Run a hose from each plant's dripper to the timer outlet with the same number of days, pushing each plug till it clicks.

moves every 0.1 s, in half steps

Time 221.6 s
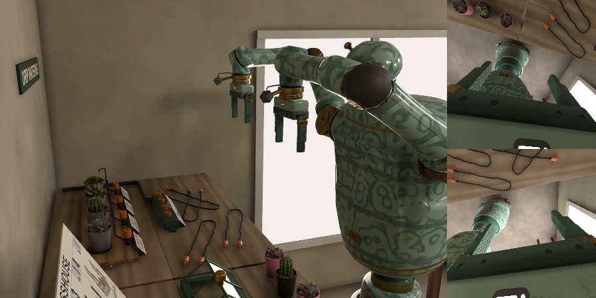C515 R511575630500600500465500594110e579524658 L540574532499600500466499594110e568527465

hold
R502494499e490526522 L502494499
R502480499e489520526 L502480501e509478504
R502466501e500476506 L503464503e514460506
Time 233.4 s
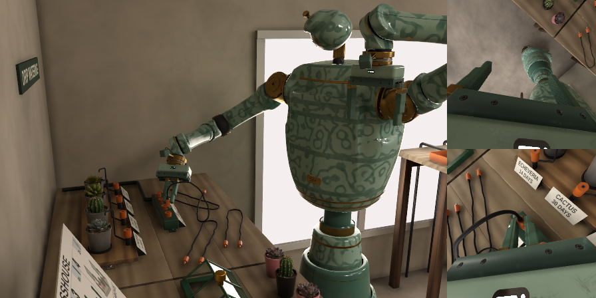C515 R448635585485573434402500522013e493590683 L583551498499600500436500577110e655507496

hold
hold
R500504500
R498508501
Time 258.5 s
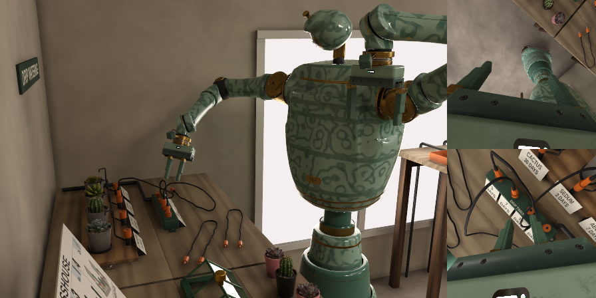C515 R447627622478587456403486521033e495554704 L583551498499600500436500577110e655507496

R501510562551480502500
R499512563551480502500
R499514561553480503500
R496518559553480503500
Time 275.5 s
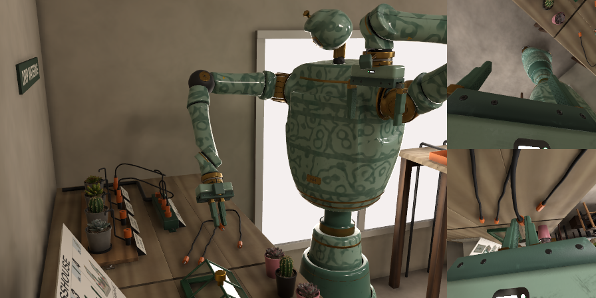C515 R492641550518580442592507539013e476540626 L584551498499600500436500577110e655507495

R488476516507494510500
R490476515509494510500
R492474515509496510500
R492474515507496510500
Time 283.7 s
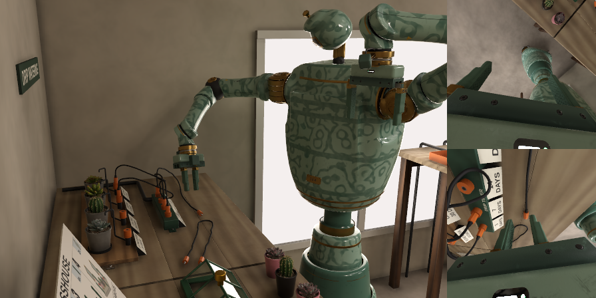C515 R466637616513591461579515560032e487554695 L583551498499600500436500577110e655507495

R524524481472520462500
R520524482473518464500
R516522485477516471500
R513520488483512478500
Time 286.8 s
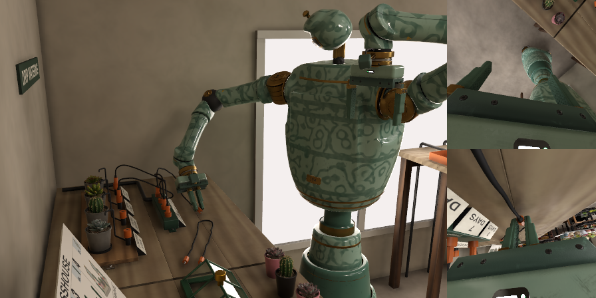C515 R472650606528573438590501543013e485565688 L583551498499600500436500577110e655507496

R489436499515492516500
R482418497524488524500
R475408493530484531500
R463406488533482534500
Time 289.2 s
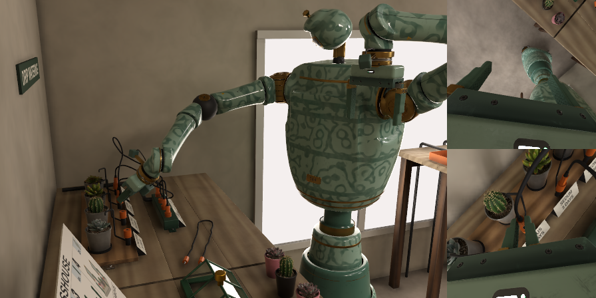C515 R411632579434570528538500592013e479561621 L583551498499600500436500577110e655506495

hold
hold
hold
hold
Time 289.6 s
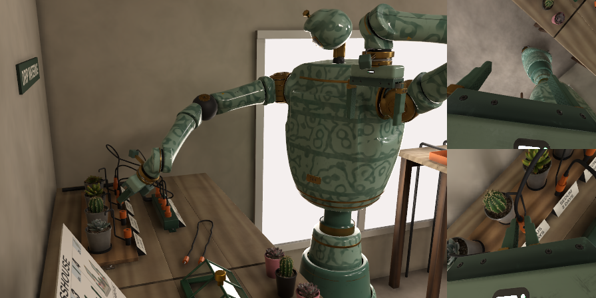C515 R411632579434570528538499592013e479561621 L583551498499600500436500577110e655506495

hold
hold
R502504499
R504510499
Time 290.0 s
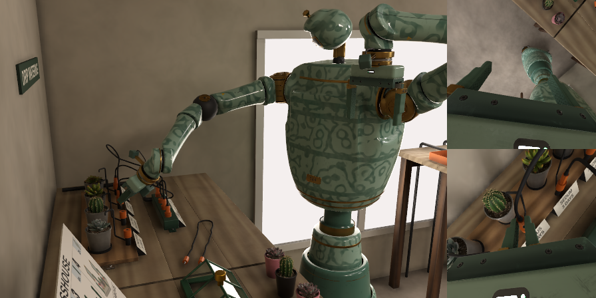C515 R411633579434570528538499592013e479562621 L583551498499600500436500577110e655506495

R504516499
R506520498
R506524498499500498500
R504524499
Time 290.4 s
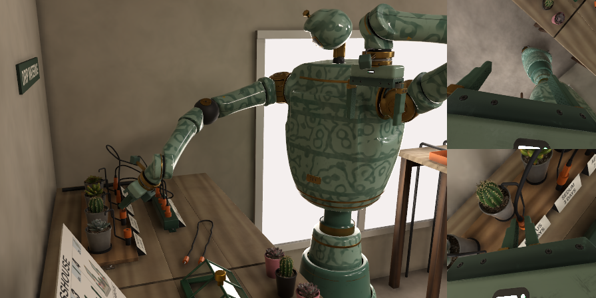C515 R412637579435571528539499592013e480565619 L583551498499600500436500577110e655506495

R502526499499500496500
R504534501496500495500
R506536498496498493500
R506540498497498490500
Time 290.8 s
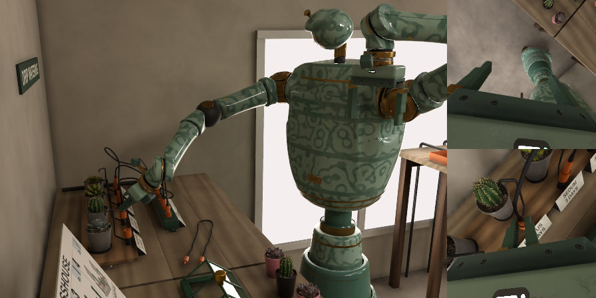C515 R412639579434570527538500592013e481567618 L584551499499600500436499577110e655506495

hold
hold
hold
R506524498498500492500
R504516499498500494500e498496499
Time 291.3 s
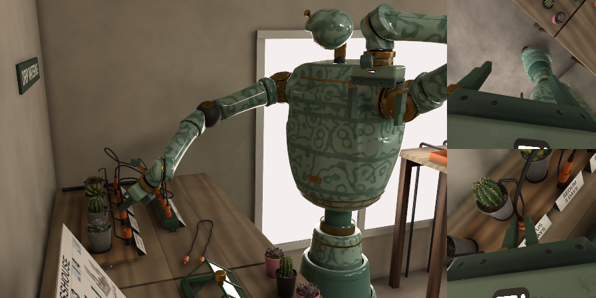C515 R412639579434570528539500592013e481567618 L584551499499600500436500577110e655507495

R502506499499500496500
R502498499501498498500
hold
R501496498500500500500
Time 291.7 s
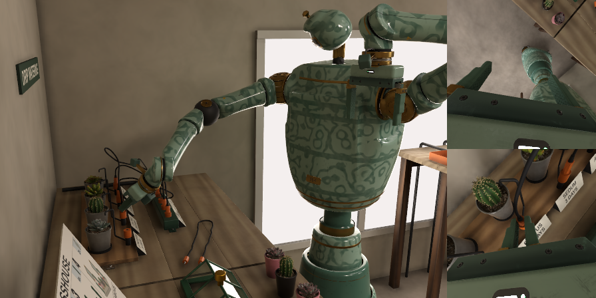C515 R412639579435570528538499592013e480565618 L583551498499600500436500577110e655507496

hold
hold
R502496499500500500519
hold
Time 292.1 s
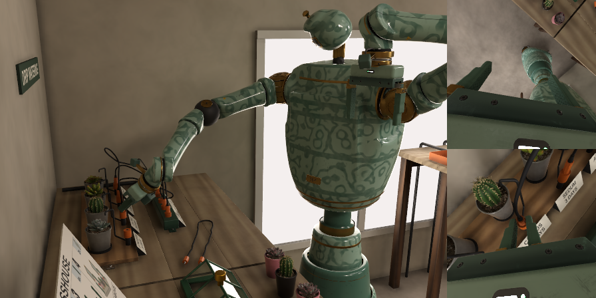C515 R412639579435570528539499592032e481566618 L583551498499600500436500577110e655507496

R502498499
hold
hold
R500500500e500512508
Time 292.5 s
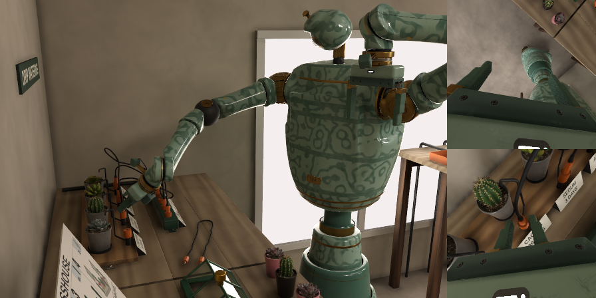C515 R412639579435570528539499592032e481566618 L583551498499600500436500577110e655507496

Re501526516
Re503532518
R501500502e505534517
Re508534514
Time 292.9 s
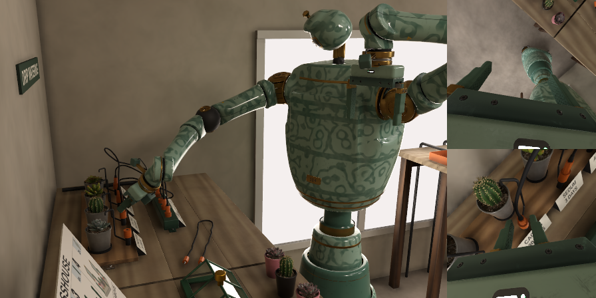C515 R412639579435571528539499592032e481572621 L583551498499600500436500577110e655507496

Re510534512
Re511534509
Re512534507
R502500499e516532504
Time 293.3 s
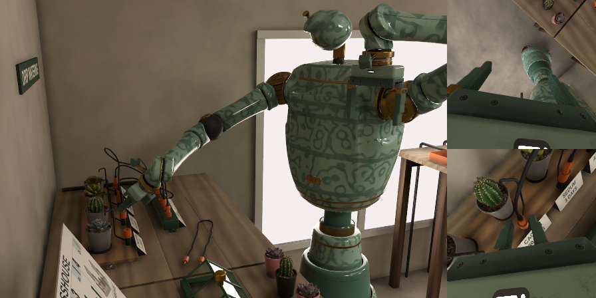C515 R412639579435570528539499592032e483579623 L583551498499600500436500577110e655507496

Re517532501
Re518532499
Re520530496
Re521528494
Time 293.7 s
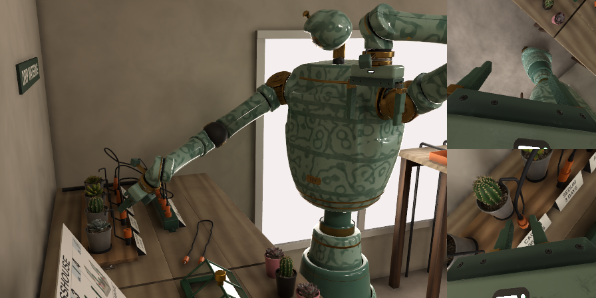C515 R412639579435570528538499592032e487586622 L583551498499600500436500577110e655507496

R502500499e522526491
Re522524489
R506494498
R512488497
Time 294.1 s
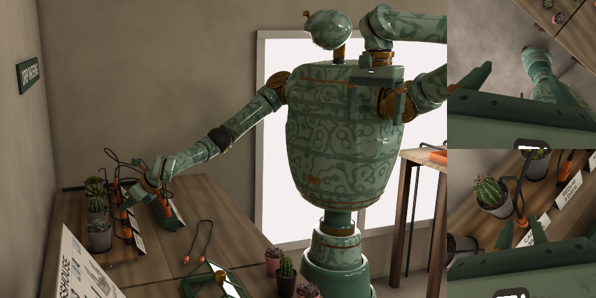C515 R413638578434570528538499592032e491591621 L583551498499600500436500577110e655507496

R517472493
R528460490498500499500
R539452482493504496500
R544448479488510493500
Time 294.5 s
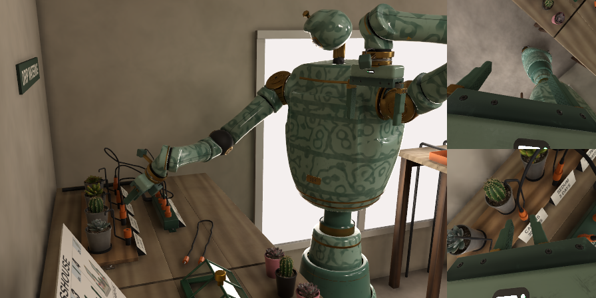C515 R419629575436573526540502592032e492593622 L583551498499600500436500577110e655507496

R550458473480516487500
R553474466472522481500
R551490462467526478500
R552500458462526478500
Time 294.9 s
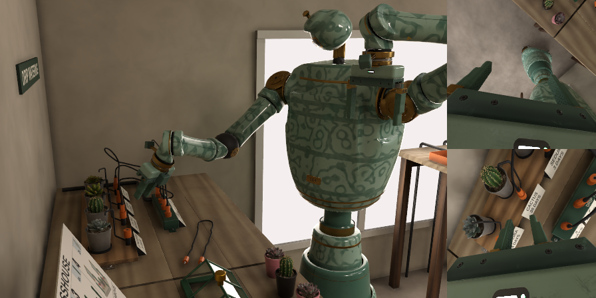C515 R430624568451585517556516581032e497595616 L583551498499600500436500577110e655507496

R554506457462526478500
R554510457462528478500
R554512455462528478500
R554514455462526478500
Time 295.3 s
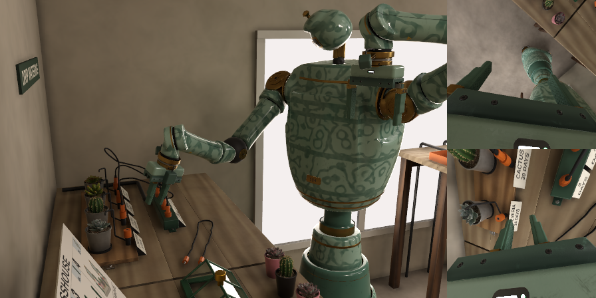C515 R442627558468595499575526561032e504597610 L583551498499600500436500577110e655507496

R552516456462526478500e528516490
R549516454462526478500
R549516454460528478500
R547516453460528478500
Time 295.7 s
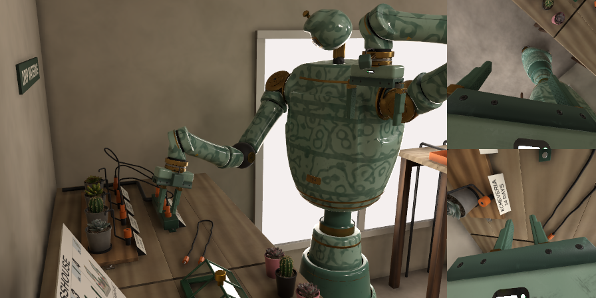C515 R452630547481595476589527536032e511602608 L583551498499600500436500577110e655507496

R547520453462526478500
R545522454462526478500
R543522454460526478500
R540524457460526478500e536528515
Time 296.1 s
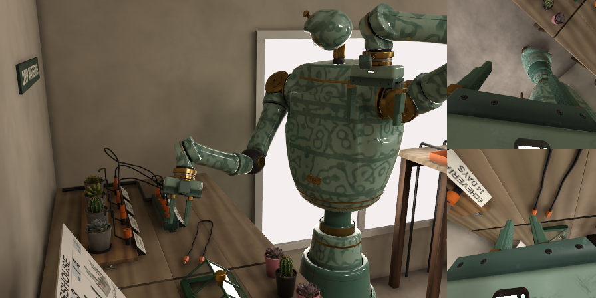C515 R462635537489587452598518509032e520607608 L583551498499600500436500577110e655507496

R536528458462526478500e534528517
R532532459465524479500
R523534466470520482500e526522517
R517530474475516486500e518516518
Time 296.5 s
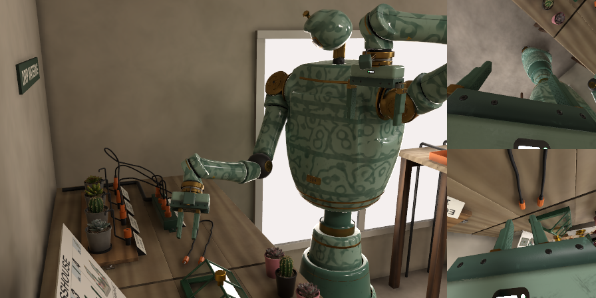C515 R467642529490574434599503489032e526612611 L583551498499600500436500577110e655507496

R510522485483510492500
R505516490493504496500
R503508495
hold
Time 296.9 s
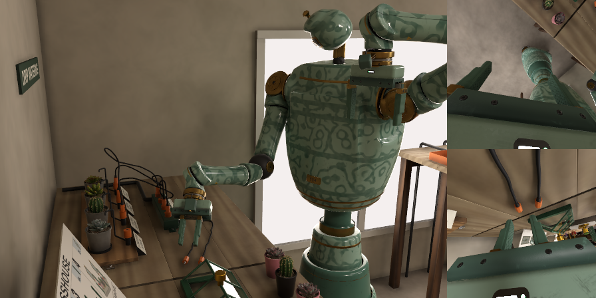C515 R468645526490571430599500486032e528613612 L583551498499600500436500577110e655507496

hold
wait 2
R499504498500500500497
R498512494500500500494
R497522488
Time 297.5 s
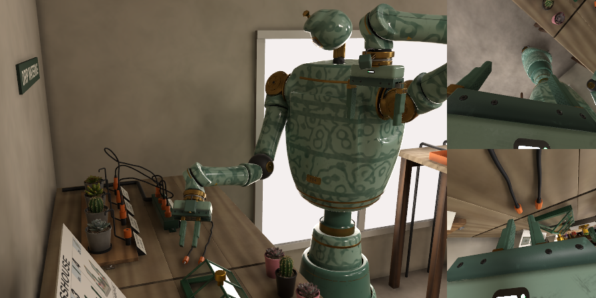C515 R468647526490571430599500486026e528613612 L583551498499600500436500577110e655507495

R494528485
R494528487
R497526490
R498518494
